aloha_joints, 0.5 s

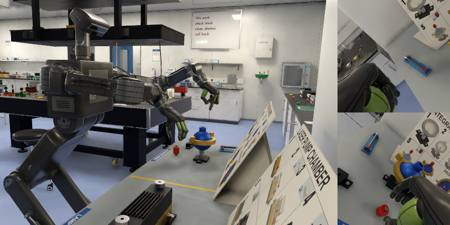R joints 85 7 -95 103 -133 94 -78, 450 62 85, 1 0 -100, 100 -9 1, 39, tips 15 20 124, 21 74 125, 4 74 125, -13 74 122, -28 77 109. L joints 72 56 -54 94 67 -77 22, 566 304 190, -1 0 -100, -98 18 1, 0, tips 21 -44 80, 17 -48 125, 6 -44 75, -10 -40 67, -22 -39 60. Torso joints 375. Base. Camera 735 -1071 379, -27 95 -16, 96 28 2
[1.258, 0.972, -0.947, 1.646, 1.172, -1.349, 0.390, 0.00, 0.021, -0.044, 0.080, 0.017, -0.048, 0.125, 0.006, -0.044, 0.075, -0.010, -0.040, 0.067, -0.022, -0.039, 0.060, 1.490, 0.121, -1.662, 1.806, -2.313, 1.635, -1.356, 0.41, 0.015, 0.020, 0.124, 0.021, 0.074, 0.125, 0.004, 0.074, 0.125, -0.013, 0.074, 0.122, -0.028, 0.077, 0.109, 0.375, 0.000, 0.000, 0.000]

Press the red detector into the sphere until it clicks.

[1.260, 0.966, -0.948, 1.647, 1.169, -1.352, 0.395, 0.00, 0.021, -0.044, 0.081, 0.017, -0.048, 0.125, 0.006, -0.044, 0.075, -0.010, -0.040, 0.067, -0.022, -0.039, 0.060, 1.490, 0.129, -1.662, 1.809, -2.313, 1.632, -1.359, 0.41, 0.015, 0.020, 0.124, 0.021, 0.074, 0.125, 0.004, 0.074, 0.125, -0.013, 0.074, 0.122, -0.028, 0.077, 0.109, 0.375, 0.000, 0.000, 0.000]
